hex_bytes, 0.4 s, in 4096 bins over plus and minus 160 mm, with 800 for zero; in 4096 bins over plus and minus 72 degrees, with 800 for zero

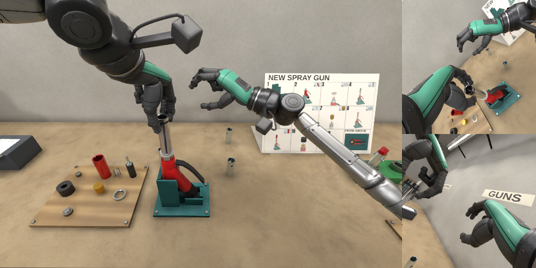R -3 197 446, -76 49 42, -43 -87 25, 45, tips 15 17 124, 23 77 125, 6 77 125, -10 40 66, -22 39 59. L -81 193 308, 0 100 0, -20 0 -98, 30, tips 14 -24 124, 24 -69 125, 6 -69 125, -10 -40 66, -22 -39 59. Base. Head 0 22. Camera 1208, 0 59 81, 100 0 0

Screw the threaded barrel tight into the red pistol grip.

80080080080080080086780080080080080080080080080080080080080080080080E80A7F77FF8082FBB0A800800800800800800800800800800800800800800800800800800800800
